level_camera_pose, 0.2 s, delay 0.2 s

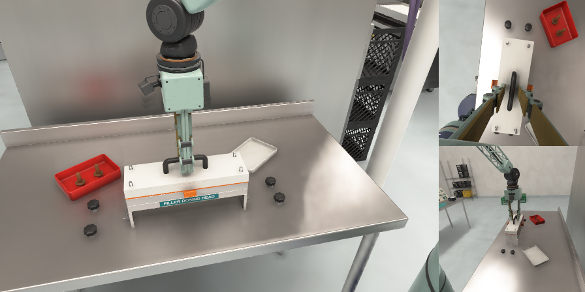R -80 488 647, 0 100 0, -21 0 98, 39. Base. Camera 1505, 1 57 82, 100 -1 0
R480622412500600500479500598039 B500500500

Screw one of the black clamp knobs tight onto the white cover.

R480615412500600500478500597045
